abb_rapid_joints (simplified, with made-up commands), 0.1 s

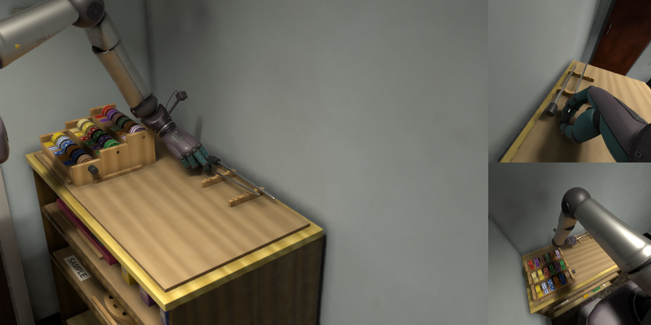R joints -10 77 5 73 98 -53 -5, 664 -19 28, 43 -12 -90, 0 -99 13, 20, tips 15 28 124, 25 63 126, 6 62 125, -10 40 62, -21 39 56. Torso joints 721. Base. Camera -114 -1224 784, 54 70 -46, 79 -61 0
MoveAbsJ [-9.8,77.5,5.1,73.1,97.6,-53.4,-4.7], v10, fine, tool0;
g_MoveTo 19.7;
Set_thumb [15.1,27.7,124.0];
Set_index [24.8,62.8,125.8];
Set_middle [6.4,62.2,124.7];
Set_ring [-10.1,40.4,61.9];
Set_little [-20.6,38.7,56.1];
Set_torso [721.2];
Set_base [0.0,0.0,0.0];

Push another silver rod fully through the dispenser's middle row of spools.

MoveAbsJ [-9.7,76.8,5.2,73.5,97.8,-53.4,-5.0], v30, fine, tool0;
g_MoveTo 5.1;
Set_thumb [17.0,47.6,117.7];
Set_index [21.6,49.9,121.8];
Set_middle [5.4,53.2,121.7];
Set_ring [-10.1,40.4,58.9];
Set_little [-19.8,38.7,54.9];
Set_base [0.0,-0.1,0.0];
